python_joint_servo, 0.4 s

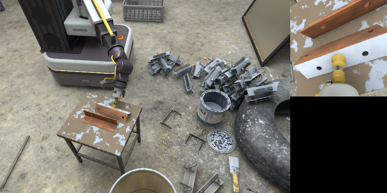R joints 60 80 54 67 -40 -52 -106, 311 -643 339, -19 -68 -71, -91 39 -13, 40. Torso joints 85. Camera 516 -1194 1091, -7 64 -76, 100 10 -1
arm.servo_j([1.046, 1.389, 0.054, 0.067, -0.690, -0.908, -1.858])
arm.gripper.move(0.040)
torso.move(0.085)

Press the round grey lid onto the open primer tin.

arm.servo_j([1.041, 1.408, 0.052, 0.065, -0.682, -0.924, -1.869])
